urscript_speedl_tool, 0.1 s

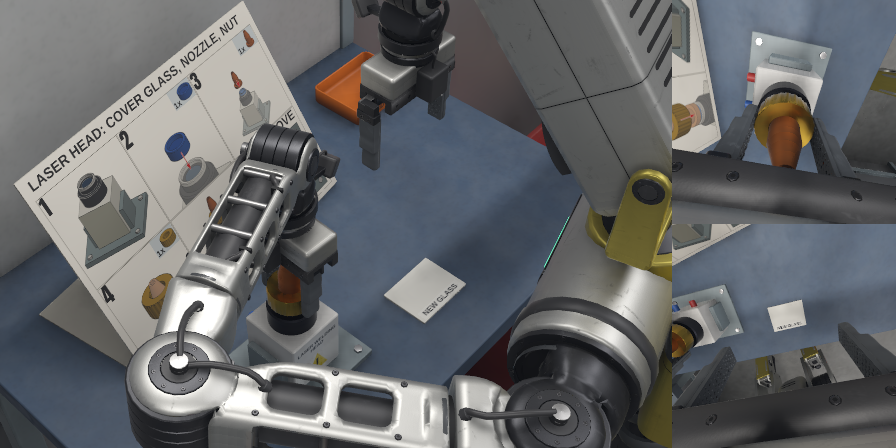R 78 788 887, 0 100 0, 68 0 73, 110. L -57 895 734, 0 100 0, 72 0 -70, 56. Base. Camera 1039, 0 73 68, 100 0 0

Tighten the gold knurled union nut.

speedl(in_tool([0.000, 0.000, 0.000, 0.00, 0.00, 0.00]), a=5) # right
rq_move(0) # right
speedl(in_tool([0.000, 0.000, 0.000, 0.00, 0.00, 2.07]), a=5) # left
rq_move(156) # left
set_base([0.000, 0.000, 0.00])
